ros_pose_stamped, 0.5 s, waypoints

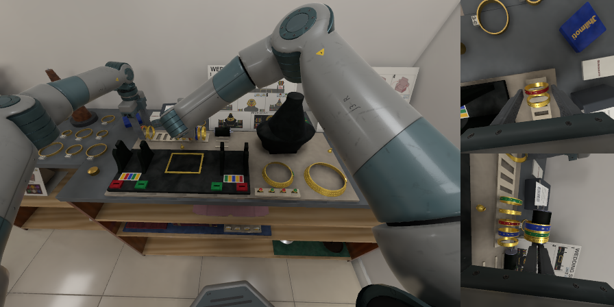R 761 67 150, 87 -11 -47, 47 -7 88, 4. L 799 315 53, -1 0 -100, 99 -14 -1, 75. Base. Head -6 46. Camera 138 -6 550, 69 -8 -72, -11 -99 0
right_pose: {position: {x: 0.7605, y: 0.0675, z: 0.1503}, orientation: {x: 0.646, y: 0.564, z: 0.340, w: 0.385}}
right_gripper: {position: 0.0044}
left_pose: {position: {x: 0.7993, y: 0.3150, z: 0.0529}, orientation: {x: -0.756, y: -0.654, z: 0.002, w: 0.002}}
left_gripper: {position: 0.0747}
base: {forward: 0.0000, left: 0.0000, turn_left: 0.000}
head: {pan: -0.108, tilt: 0.799}

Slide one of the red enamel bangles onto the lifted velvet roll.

right_pose: {position: {x: 0.7604, y: 0.0670, z: 0.1507}, orientation: {x: 0.646, y: 0.564, z: 0.340, w: 0.385}}
right_gripper: {position: 0.0000}
left_pose: {position: {x: 0.8017, y: 0.3309, z: 0.0454}, orientation: {x: -0.756, y: -0.654, z: -0.001, w: 0.003}}
base: {forward: 0.0000, left: -0.0002, turn_left: 0.000}
